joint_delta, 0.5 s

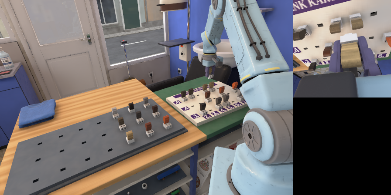R joints 64 44 -9 85 -8 60 -50, 265 -550 126, 0 0 -100, -66 -75 0, 25. Torso joints 573. Base. Camera 178 362 495, 41 -78 -48, -91 -41 -10

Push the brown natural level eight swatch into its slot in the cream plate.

R601582503348474582393475 B500500500
